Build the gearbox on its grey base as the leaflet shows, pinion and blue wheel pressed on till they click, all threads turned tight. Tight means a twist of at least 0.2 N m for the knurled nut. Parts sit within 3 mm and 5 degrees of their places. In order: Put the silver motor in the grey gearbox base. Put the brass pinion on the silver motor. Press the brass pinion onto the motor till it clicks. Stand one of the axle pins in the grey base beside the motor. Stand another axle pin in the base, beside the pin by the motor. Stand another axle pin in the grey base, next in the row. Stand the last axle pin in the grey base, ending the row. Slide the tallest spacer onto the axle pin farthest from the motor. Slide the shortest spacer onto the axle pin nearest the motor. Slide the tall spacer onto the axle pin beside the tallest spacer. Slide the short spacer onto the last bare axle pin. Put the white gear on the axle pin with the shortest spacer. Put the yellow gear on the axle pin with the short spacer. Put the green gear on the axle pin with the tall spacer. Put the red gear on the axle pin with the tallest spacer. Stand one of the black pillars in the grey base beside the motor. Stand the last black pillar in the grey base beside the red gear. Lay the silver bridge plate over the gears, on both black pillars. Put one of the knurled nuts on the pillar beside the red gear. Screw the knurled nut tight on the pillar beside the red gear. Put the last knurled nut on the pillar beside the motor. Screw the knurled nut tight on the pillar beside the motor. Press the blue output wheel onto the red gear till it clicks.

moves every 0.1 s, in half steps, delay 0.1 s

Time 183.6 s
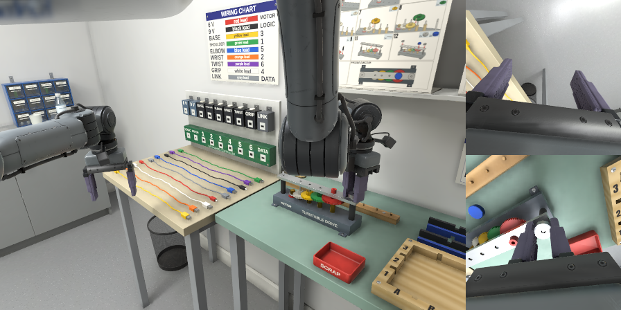C520 R573594418500600500539500408024e528533353 L412592431500600500402500482094e401531341

hold
R500500500500492500500
R500500500500452500500
R500500500500412500500
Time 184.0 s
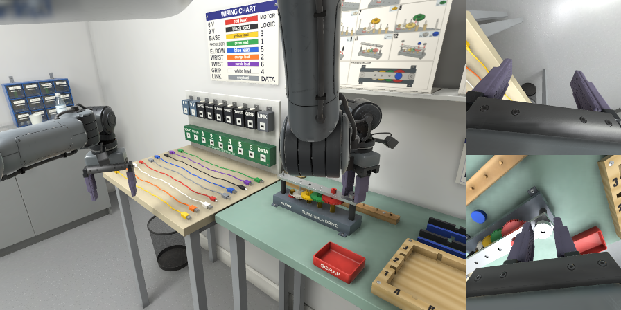C520 R573594418500600500542500409033e528533353 L412592431500600500402500482094e401531341

R501500498500394500500
R500500500502390501500
R500500500502392501500
R500500500500392500500
